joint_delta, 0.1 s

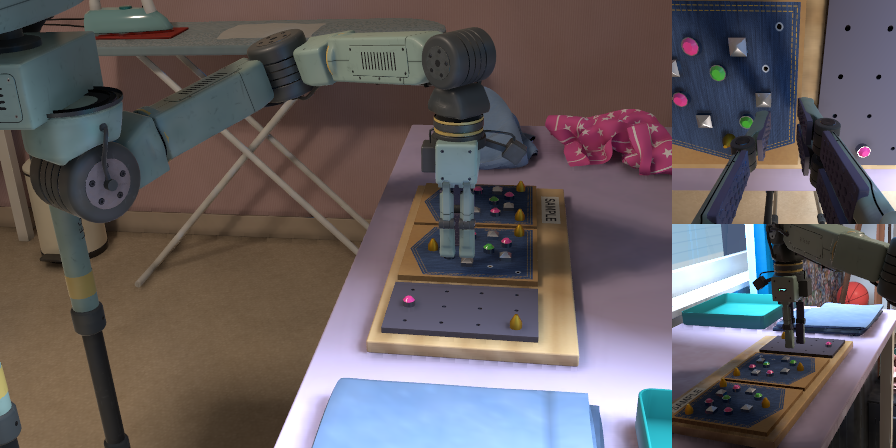R joints -58 102 80 100 76 98 -42, 722 56 76, 0 0 -100, -3 -100 0, 24. Torso joints 525. Camera 761 -971 556, -18 90 -40, 98 17 -6

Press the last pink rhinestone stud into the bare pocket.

R511508492549483493439500
